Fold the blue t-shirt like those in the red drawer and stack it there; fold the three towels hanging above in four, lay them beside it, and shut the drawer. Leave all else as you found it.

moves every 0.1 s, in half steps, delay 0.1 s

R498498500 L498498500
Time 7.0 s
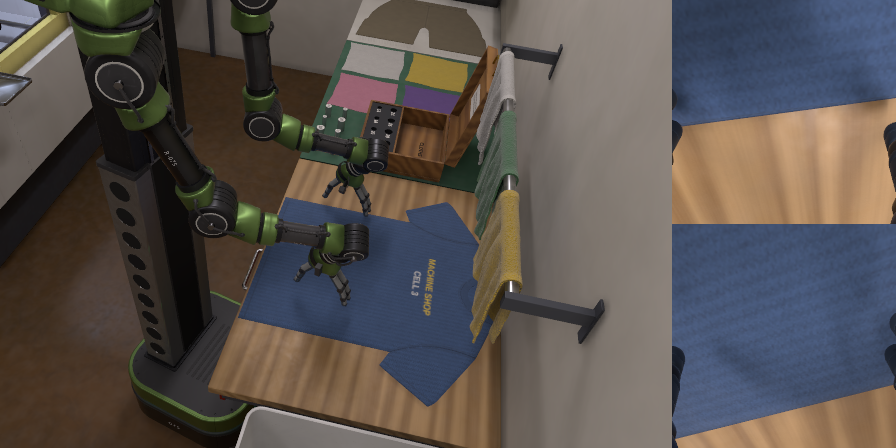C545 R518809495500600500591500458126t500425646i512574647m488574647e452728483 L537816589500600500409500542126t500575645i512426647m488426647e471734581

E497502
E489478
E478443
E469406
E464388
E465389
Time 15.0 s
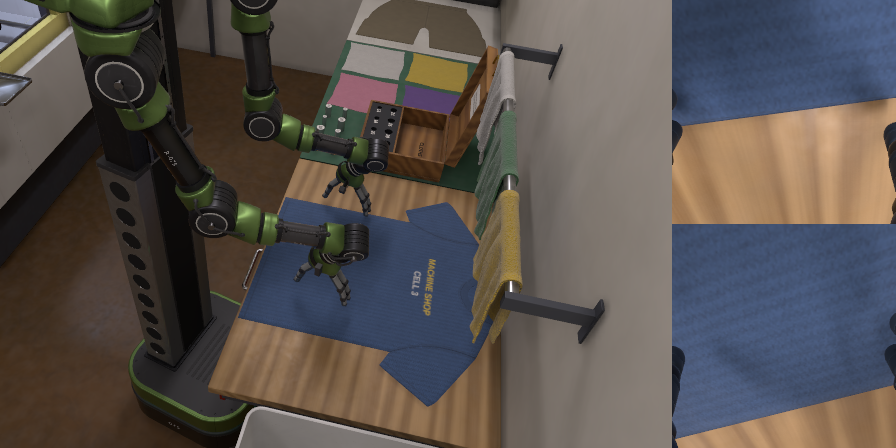C545 R518810495500600500591500458126t500425646i512574647m488574647e452728483 L537816589500600500409500542126t500575645i512426647m488426647e471734581

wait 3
E509497
E530490
E559480
E591469
E619459
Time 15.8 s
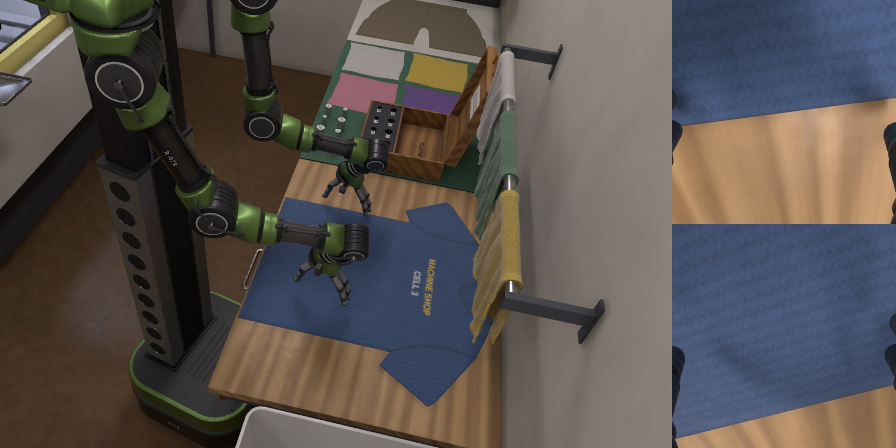C545 R518810495500600500591500458126t500425646i512574647m488574647e452728483 L537816589500600500409500542126t500575645i512426647m488426647e471734581

E640451
E653446
E658445
E654446
E641451
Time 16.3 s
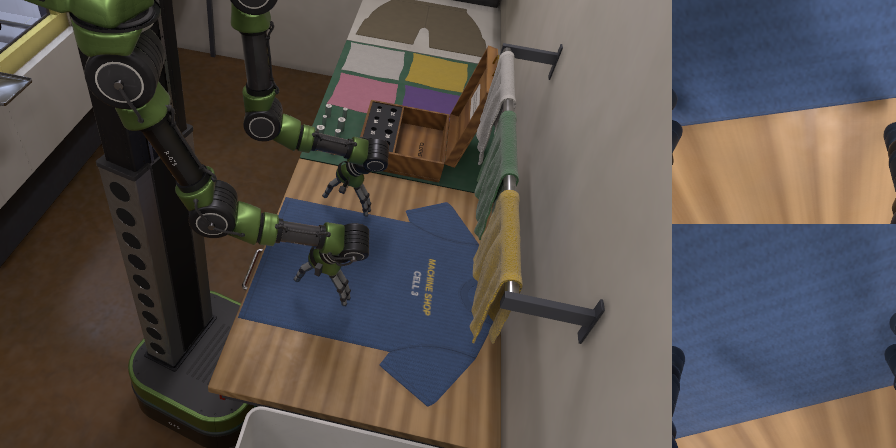C545 R518810495500600500591500458126t500425646i512574647m488574647e452728483 L537816589500600500409500542126t500575645i512426647m488426647e471734581

E619458
E591468
E557480
hold
hold
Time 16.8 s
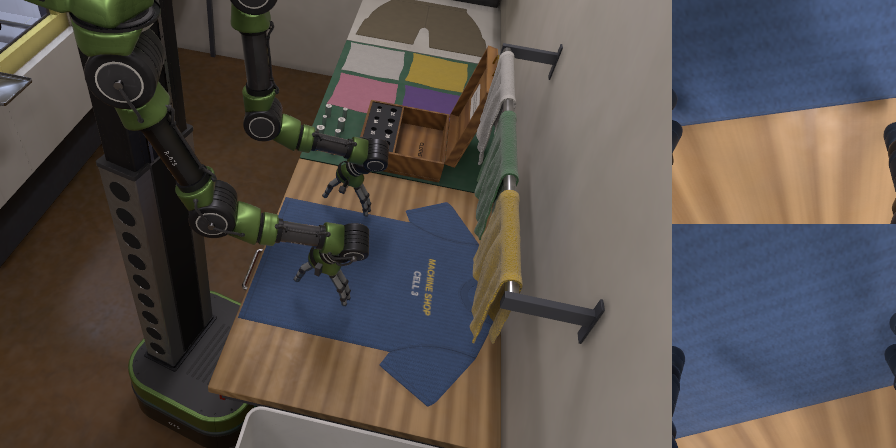C545 R518810495500600500591500458126t500425646i512574647m488574647e452728483 L537816589500600500409500542126t500575645i512426647m488426647e471734581

hold
hold
hold
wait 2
B496501503
B485502509
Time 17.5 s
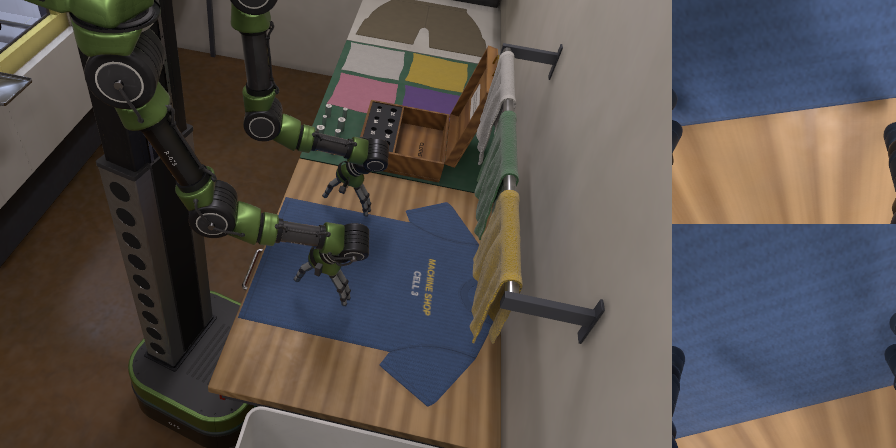C545 R518809495500600500591500458126t500425646i512574647m488574647e452728483 L537816589500600500409500542126t500575645i512426647m488426647e471734581

B471504517
B459506524
B450507529
B443507533
B439507536
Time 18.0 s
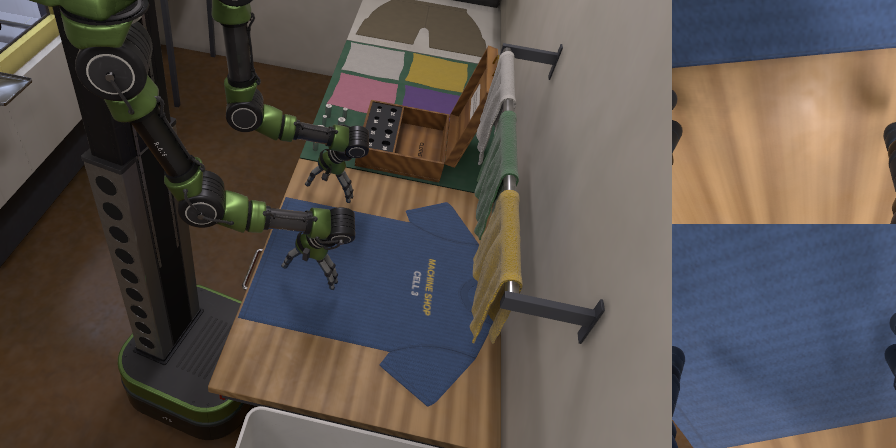C545 R507810511500600500593500464126t500425646i512574647m488574647e440728494 L519816606500600500407500536126t500575645i512426647m488426647e452734593

B439507536
B443507534
B450507530
B458506525
B469504519
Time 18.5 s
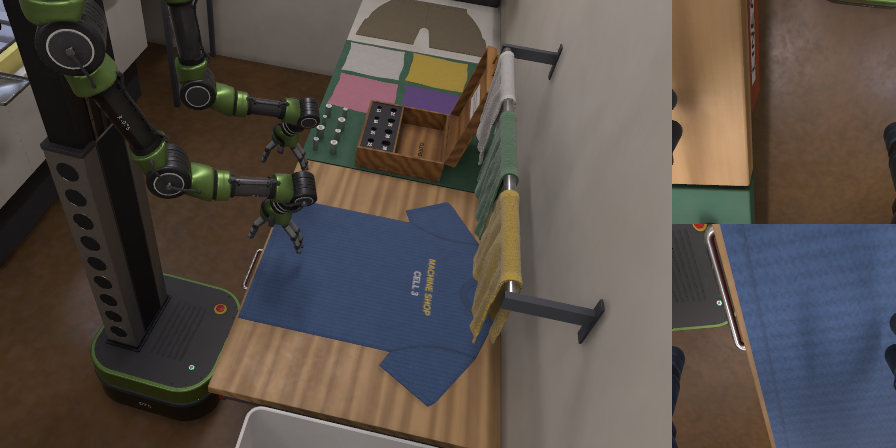C545 R482809538500600500597500477126t500425646i512574647m488574647e420728513 L481816634500600500403500524126t500575645i512426647m488426647e419734613

B482502511
hold
hold
hold
hold
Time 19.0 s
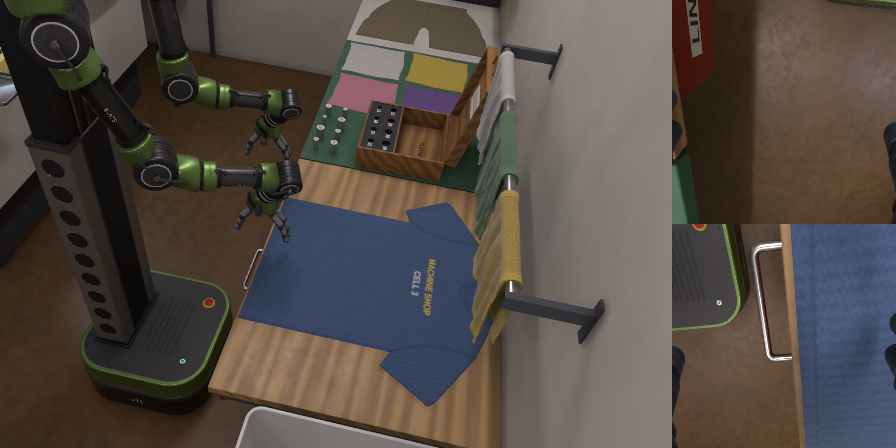C545 R474809545500600500598500480126t500425646i512574647m488574647e413728517 L470816640500600500402500520126t500575645i512426647m488426647e408734617

hold
hold
hold
hold
hold
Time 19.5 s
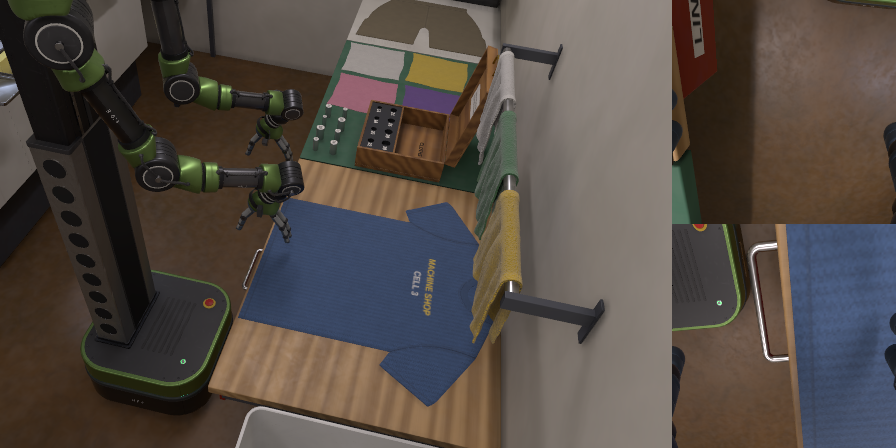C545 R475809545500600500598500480126t500425646i512574647m488574647e413728517 L471816641500600500402500520126t500575645i512426647m488426647e408734617

hold
hold
hold
hold
E496502
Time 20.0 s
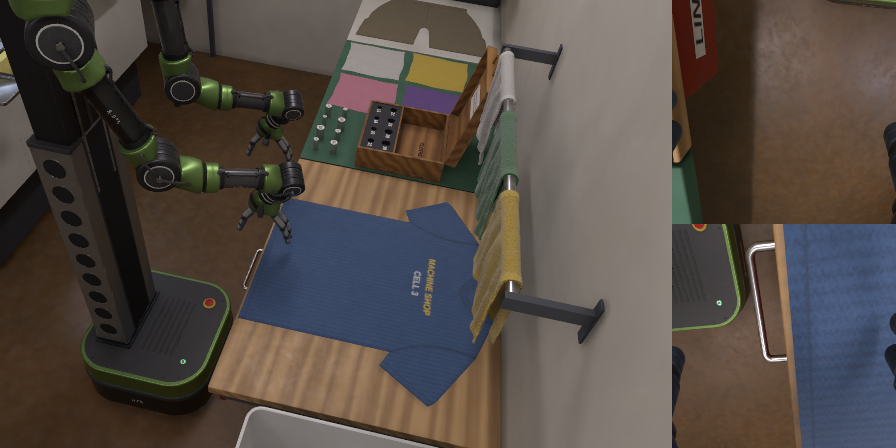C545 R475810545500600500598500480126t500425646i512574647m488574647e413728517 L471816640500600500402500520126t500575645i512426647m488426647e408734617

E480507
E454516
E423527
E393538
E368546
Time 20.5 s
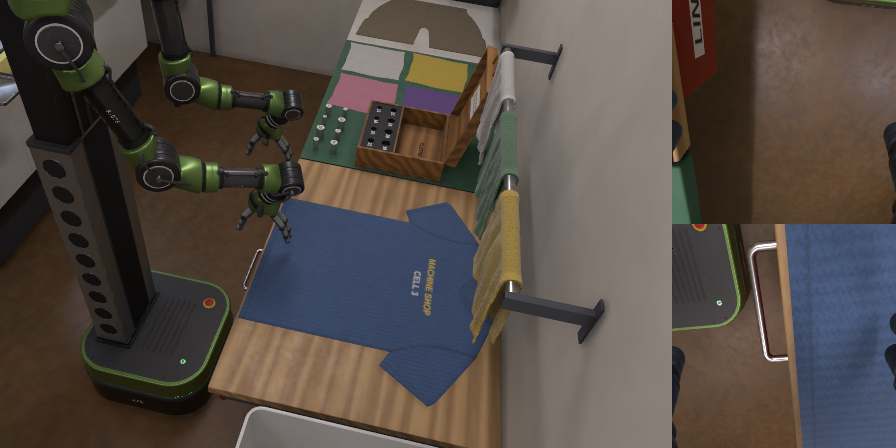C545 R475810545500600500598500480126t500425646i512574647m488574647e413728517 L471816640500600500402500520126t500575645i512426647m488426647e408734617

E351552
E342555
E343555
E353551
E371545
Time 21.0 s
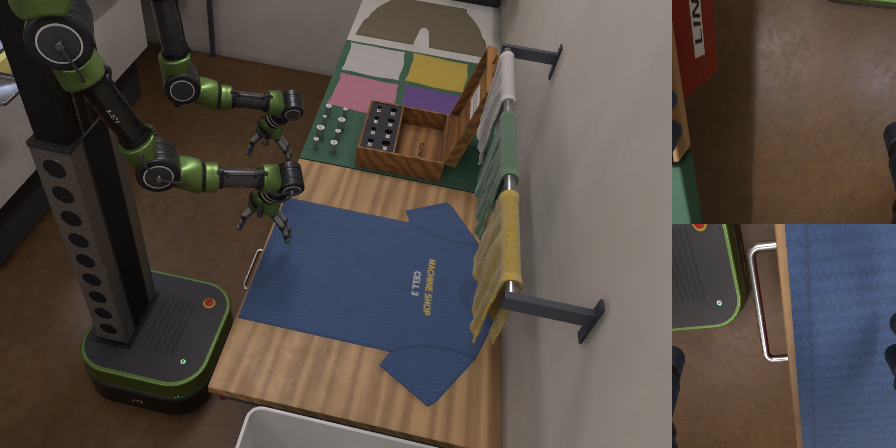C545 R475809545500600500598500480126t500425646i512574647m488574647e413728517 L471816640500600500402500520126t500575645i512426647m488426647e408734617

E397536
E429525
hold
hold
hold
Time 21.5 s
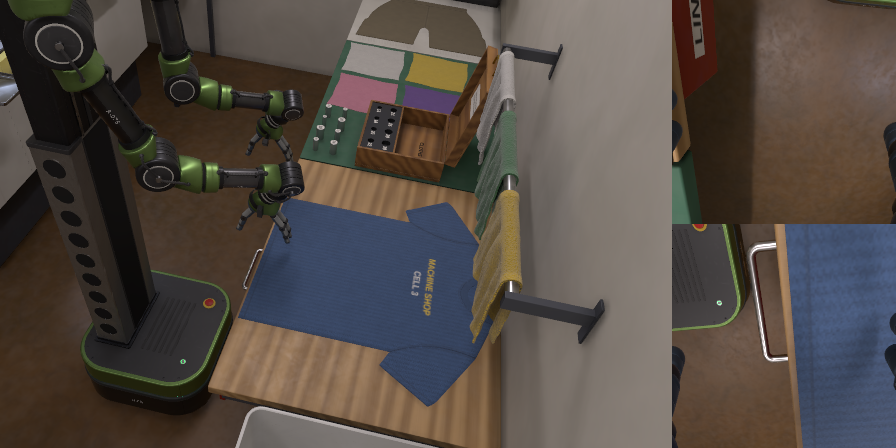C545 R475810545500600500598500480126t500425646i512574647m488574647e413728517 L471816640500600500402500520126t500575645i512426647m488426647e408734617

hold
hold
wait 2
B498501500
B491503500
B479506500
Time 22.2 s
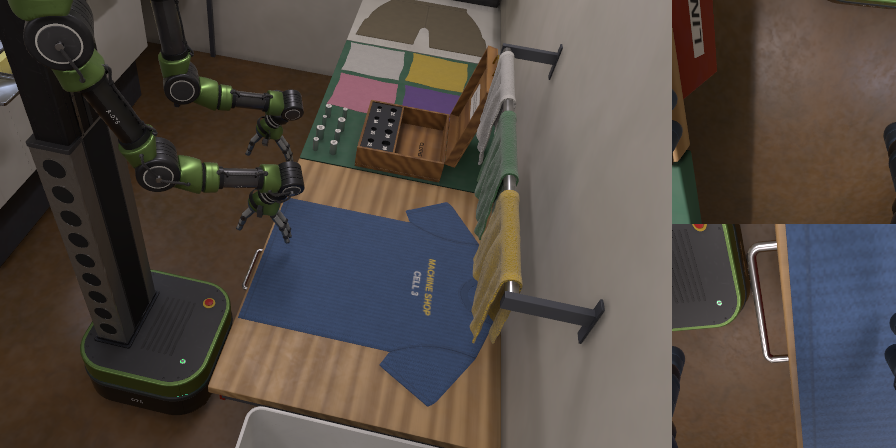C545 R474810545500600500598500480126t500425646i512574647m488574647e413728518 L471816641500600500402500520126t500575645i512426647m488426647e408734617

B467509500
B456512500
B448514499
B442516499
B440517500
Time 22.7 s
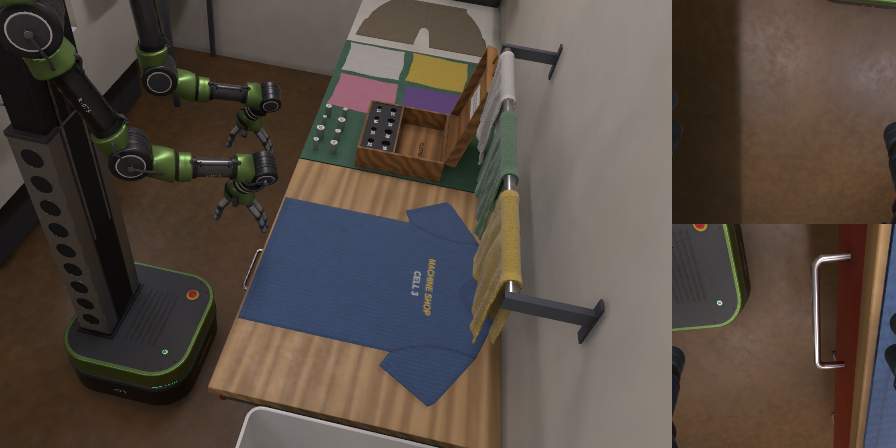C545 R453809555500600500598500480126t500425646i512574647m488574647e394728526 L450816651500600500402500520126t500575645i512426647m488426647e389734626

B440517500
B442516500
B446515500
B453513500
B462510500
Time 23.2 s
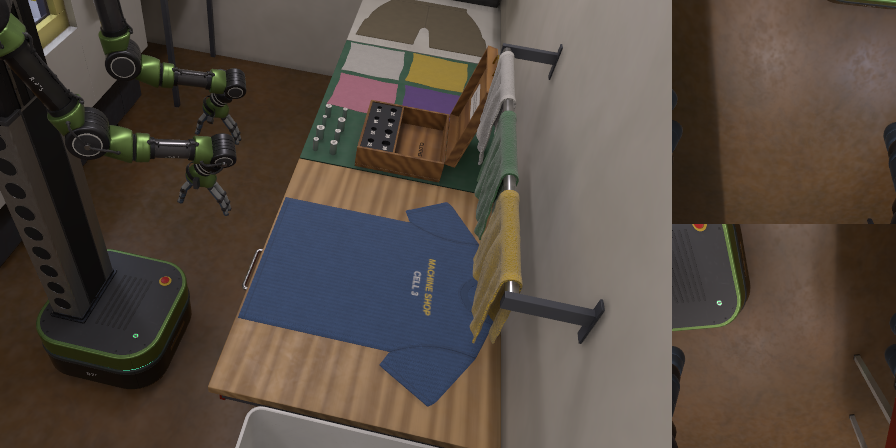C545 R424809571500600500598500480126t500425646i512574647m488574647e366728542 L421816666500600500402500520126t500575645i512426647m488426647e361734642

B473507500
B485504500
hold
hold
R505502497
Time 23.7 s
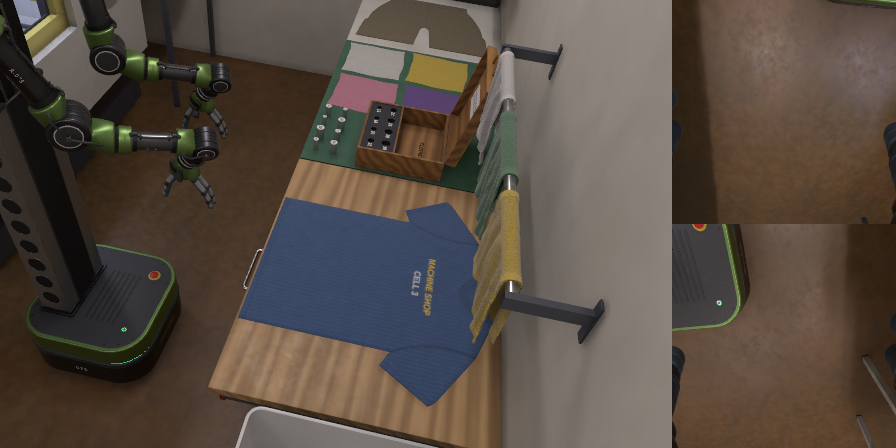C545 R415809575500600500598500480126t500425646i512574647m488574647e354728548 L411816671500600500402500520126t500575645i512426647m488426647e349734647

hold
hold
hold
hold
hold
